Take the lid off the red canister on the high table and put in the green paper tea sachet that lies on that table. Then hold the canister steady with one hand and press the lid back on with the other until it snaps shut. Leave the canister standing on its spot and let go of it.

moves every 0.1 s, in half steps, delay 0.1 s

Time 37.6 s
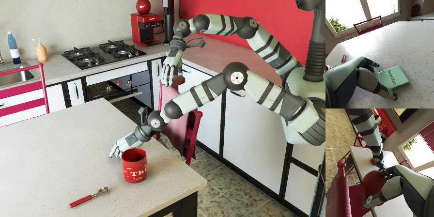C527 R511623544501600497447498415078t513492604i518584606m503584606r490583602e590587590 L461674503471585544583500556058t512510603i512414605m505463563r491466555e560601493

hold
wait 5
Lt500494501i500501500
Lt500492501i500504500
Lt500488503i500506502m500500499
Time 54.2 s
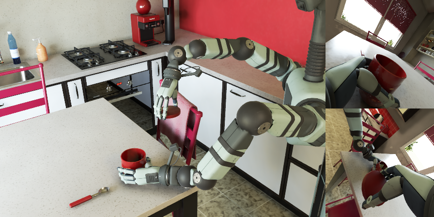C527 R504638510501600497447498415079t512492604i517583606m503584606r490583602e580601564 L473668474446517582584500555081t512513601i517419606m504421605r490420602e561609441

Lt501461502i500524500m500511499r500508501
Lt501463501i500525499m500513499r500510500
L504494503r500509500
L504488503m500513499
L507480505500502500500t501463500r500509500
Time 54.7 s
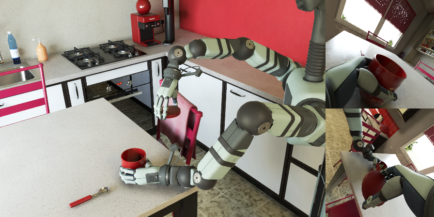C527 R504638510501600497447498415079t512492604i517583606m503584606r490583602e580601564 L473667474446517582584500555074t513509603i517422606m503422605r489421602e561609441

L514472514500506500500t500469501i500519500m500511499r501508500
L526470529500512500500t500474502i500517500m500510499
L541470547500518500500t500478502i500515500m500509499
L556478566498526500500t499481502r500508501
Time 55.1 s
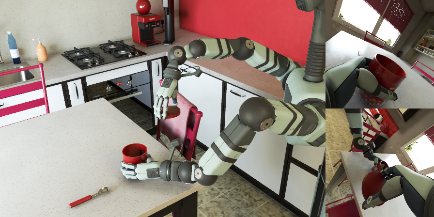C527 R504638510501600497447498415079t512492604i517583606m503584606r490583602e580601564 L476663478451517585587500550074t513508603i517421605m503422605r490420602e564604442

L568484578500532502500t499482502i500513501m500508500
R506500503 L573488585500534500500t499485502i500512501r500507501
L573486587500534500500t498486502i500511501r501506500
L571486587500534500500t498488502m501508500
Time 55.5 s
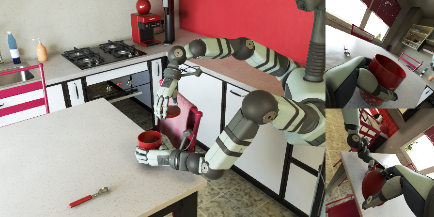C527 R504638510501600497447498415079t512492604i517583606m503584606r490583602e580601564 L491660494471517594596500530075t513508603i517421605m503421605r489420602e565601444

L568488580500532500500
L556490566500528500500m501507500
L541492547500520500500
L526494529500512500500
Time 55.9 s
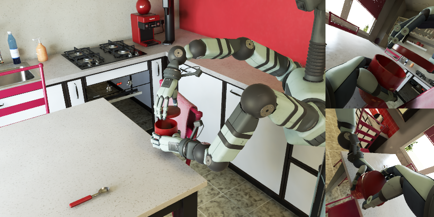C527 R505638510501600497447498415079t512492604i517583606m503584606r490583602e580601564 L504658510491517598600500509075t512509603i517421605m504422605r490420602e564599447

L512496512
hold
L504498501
hold
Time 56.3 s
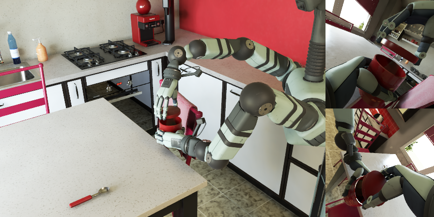C527 R504638510501600497447498415079t512492604i517583606m503584606r490583602e580601564 L506658512494517598600500506075t512509603i517421605m504422605r490420602e564599448

R508504503
R512518502502500502500
R512528502
R510528502502500502500
R508524501
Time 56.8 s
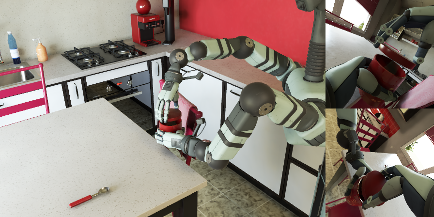C527 R505642510500600498447499415079t512492604i517583606m503584606r490583602e580600567 L506658512494517598600500506075t512509603i517421605m504422605r490420602e564599448

R508520503
R506514503
R506512503
R506514503 Li501513501r500507501
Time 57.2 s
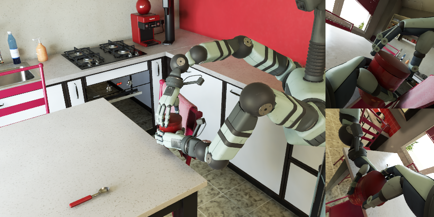C527 R506646510500600498447498415079t512492604i517583606m503584606r490583602e580600569 L506659512494518598600499506075t510509603i517421605m504421606r489420602e564599448

R506516503
R506518503
R506518503 Lt504487502i501513501m500508499
hold
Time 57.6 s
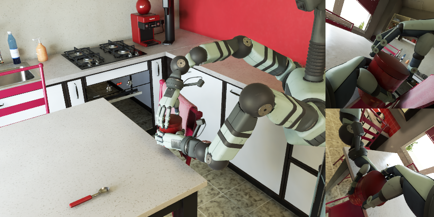C527 R506648510499600498447498415079t512492604i517583606m503584606r490583602e579600570 L506659512494517598600499506075t507509603i517421605m503421606r488419602e564600448

Lt507486502
R506514501502500498500 L504490501500500502500
hold
Lt507488503
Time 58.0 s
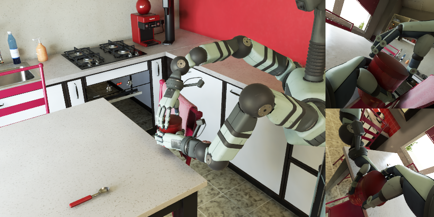C527 R506648509499600498447498415079t512492604i517583606m503584606r490583602e579601569 L506659512494517598600500506075t508508603i516421605m503421605r488419602e564600447

R506506503
R506496503
R506490503 L506490503
R508488503 Lt506485503i501513501m500507500r501506500
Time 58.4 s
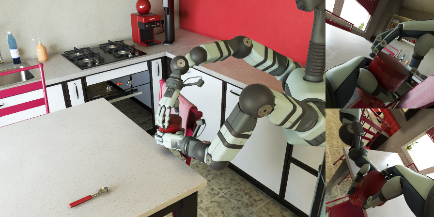C527 R506646510500600499447499415079t512492604i517583606m503584606r490583602e580600569 L505658512494517598600500506076t510510603i516422605m503422605r489420603e564599447

R506490503
hold
hold
hold
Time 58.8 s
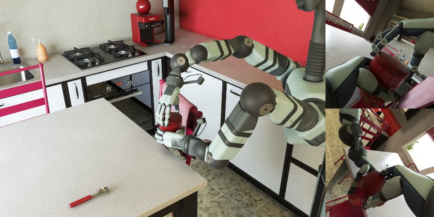C527 R506645510500600499447500415079t512492604i517583606m503584606r490583602e580600568 L506658512494517598600500506076t514510603i517422605m503422606r489421602e564599448

Lt501485502
R506496501
R506494501 Lt500486502r501506500
hold
Lt499487502i500512501
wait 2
R504494503 Lt498488502m500506500
R504490503
hold
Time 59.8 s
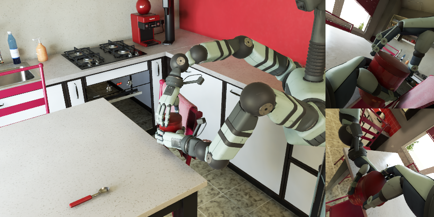C527 R506645510500600499447500415078t511492604i517583606m503584606r490583602e580600568 L506658512494517598600500506075t514510603i517421605m503422606r490421602e564599447

R506492501
Lt498486502i501513501
hold
hold
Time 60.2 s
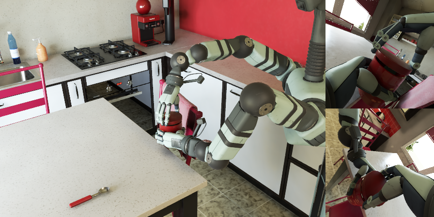C527 R506644509500600499447499415079t512492604i517583606m503584606r490583602e580600567 L506658512494517598600500506075t512509603i517421605m503422606r489421602e564599448

hold
hold
R505502505
Rt502517503
hold
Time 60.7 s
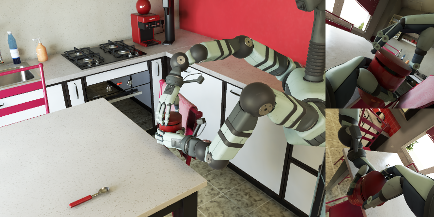C527 R506645510500600499447499415079t512492604i517583606m503584606r490583602e580600568 L506658512494517598600500506075t511509603i517421605m503422606r489420602e564599448

hold
R504484501 Lt501486502
R504472501
R506466503
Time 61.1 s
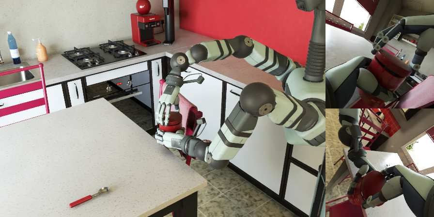C527 R506642510500600499447499415078t513492604i517583606m503584606r490583602e581599567 L506658512494517598600500506075t512509603i517421605m503422606r489420602e564599448

R506468503
R506478503
hold
hold
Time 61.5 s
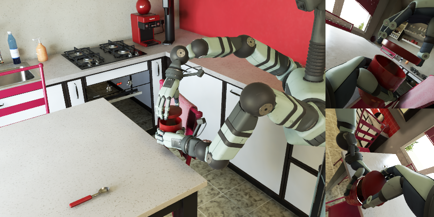C527 R506638509500600499447499415078t513492604i517583606m503584606r490583602e581599565 L506658512494517598600500506075t512509603i517421605m503422606r489420602e564599448

hold
R504514503
R506528503
R506534503
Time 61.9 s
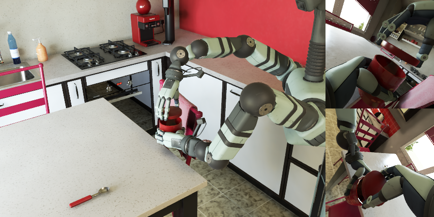C527 R506642510500600499447499415078t513492604i517583606m503584606r490583602e581599566 L506658512494517598600500506075t512509603i517421605m503422606r489420602e564599448

R506528503t499517503m501495501
R506522503
R506516503
R506514501
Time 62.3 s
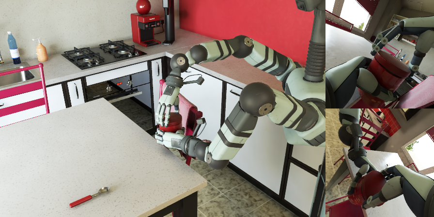C527 R506646510500600499447499415079t512492604i517583606m503584607r490583602e580600569 L506658512494517598600500506075t512509603i517421605m503422606r489420602e564599448

R506514501
R504516503
R506518503
R506520503
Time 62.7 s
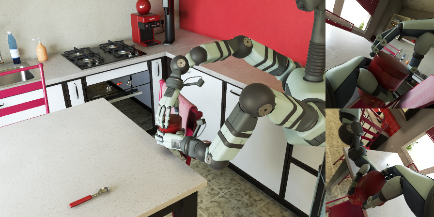C527 R506647510499600499447498415079t512492604i517583606m503584607r490583602e580600569 L506659512494517598600499506075t509509603i516421605m502422606r489420602e564600448

R506518503
Lt505485502i501514501r501507501
L504488503m501508499
R506514503
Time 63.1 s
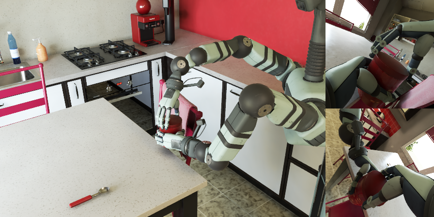C527 R506648510499600498447498415079t512492604i517583606m503584607r490583602e580600570 L506659512494517598600500506075t508508603i516421605m502421606r489420602e564600447

Lr500507501
R506512503 Lt506486502
R506504503
R506494503
R506490503
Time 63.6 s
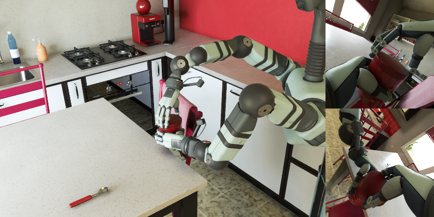C527 R506646510500600499447499415079t512492604i517583606m503584607r490583602e580600569 L506658512494516598600500506075t510509603i516421605m503422605r488420603e564600447

R506490501t501517503m500495500 Li501513501m501507500r501505500
R506494501
hold
hold
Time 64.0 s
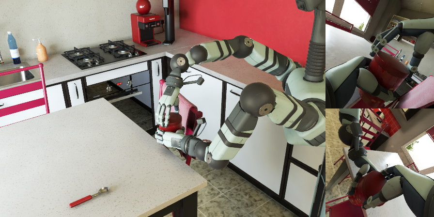C527 R506646510500600499447499415079t511492604i517583606m503584606r490583602e580600568 L506658512494517598600500506075t513509603i516421605m503422606r489420603e564599447

R506498503
Rt502513503i500491502m500496500
Rt501504501i500497501m500499500 Lt501487502i501513501r500506501
Rt500499500i500499500m500501500
Ri500499500r500501500
Ri500499500m500501500r500502500
Rt501500500i500501500m500501500 Lt501486502r500504500
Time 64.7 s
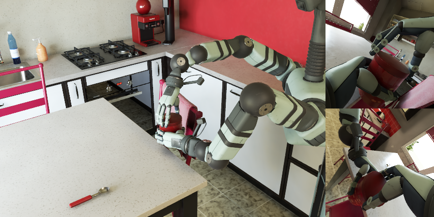C527 R506645509500600499447499415080t511490603i517584606m503585606r490583602e580600568 L506658512494517598600500506075t513509603i517421605m503422606r489420603e564599448

Rt500498499i500503499m500504499r500504500
Rt500494497i500510496m500508497r500509498
Rt501492496i501514493m500510496r500511497
Rt501495497i501513492r500508497
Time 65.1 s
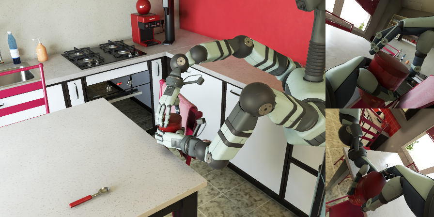C527 R506645510500600499447499415080t512484600i517593603m503594603r489594600e580600568 L506658512494517598600500506075t513509603i517421605m503422606r489420603e564599448

Ri501507496
Ri500500499
hold
R504492503 Lt500486502r501505501
R506482503
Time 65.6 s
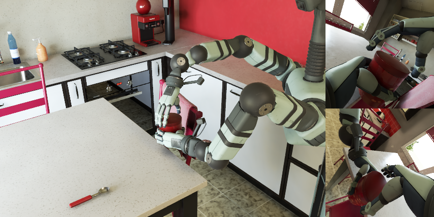C527 R506645510500600499447499415080t513483600i518596600m503596602r489596599e580600568 L506658512494517598600500506075t513509603i517421605m503422606r489420603e564599448

R507472505
R510462512 L502496498
R520456524 L494498489500496500500
R529454535 L482500475500488500500
